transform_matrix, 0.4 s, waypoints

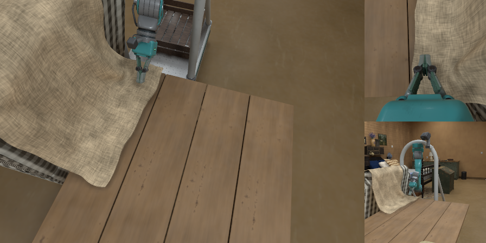R 885 173 885, 65 0 -76, -2 -100 -2, 0. Camera 1294 415 1463, -44 -9 -89, -27 96 4
matrix: 0.758 -0.024 0.652 0.885 -0.033 -0.999 0.002 0.173 0.652 -0.023 -0.758 0.885; gripper: 0.000

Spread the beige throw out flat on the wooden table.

matrix: 0.758 -0.073 0.648 0.969 -0.066 -0.997 -0.035 0.167 0.648 -0.016 -0.761 0.882
